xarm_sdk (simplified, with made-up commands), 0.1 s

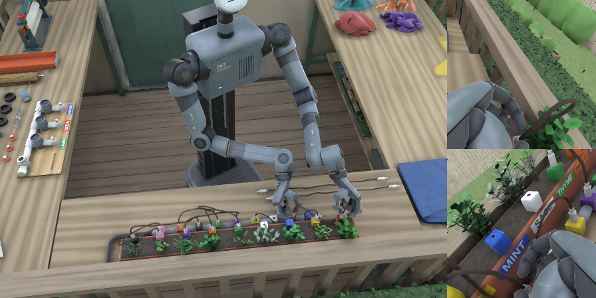R 660 -54 65, 83 22 -51, 7 -95 -31, 6, tips 17 31 108, 25 62 109, 6 44 72, -13 40 66. L 781 69 139, 51 -69 -52, -65 -70 29, 6, tips 17 -30 108, 25 -62 109, 6 -44 72, -13 -40 65. Base. Camera 1157 -603 1412, -54 28 -80, 49 87 -3
right.set_servo_cartesian([660.2, -53.8, 64.5, -149.1, -53.2, -21.6])
right.set_gripper_position(50)
right.move_thumb(17.1, 30.6, 107.6)
right.move_index(25.3, 61.6, 108.5)
right.move_middle(5.6, 43.9, 72.2)
right.move_ring(-13.1, 39.8, 65.7)
left.set_servo_cartesian([781.4, 69.3, 138.5, 150.3, -53.5, -18.1])
left.set_gripper_position(52)
left.move_thumb(17.1, -30.4, 107.7)
left.move_index(25.3, -61.5, 109.3)
left.move_middle(5.6, -43.9, 72.1)
left.move_ring(-13.1, -40.0, 65.3)
base.move(0.0, 0.0, 0.0)

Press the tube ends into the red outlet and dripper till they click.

right.set_servo_cartesian([652.1, -54.8, 66.7, -149.2, -53.2, -21.5])
right.set_gripper_position(71)
right.move_thumb(17.4, 28.5, 107.6)
right.move_index(25.5, 63.6, 108.6)
right.move_middle(5.6, 43.8, 74.8)
right.move_ring(-13.4, 39.8, 66.2)
left.set_servo_cartesian([775.3, 78.5, 138.3, 150.2, -53.5, -18.0])
left.set_gripper_position(74)
left.move_thumb(17.2, -28.7, 107.9)
left.move_index(25.5, -63.9, 109.4)
left.move_middle(5.6, -43.8, 74.7)
left.move_ring(-13.3, -40.3, 66.8)
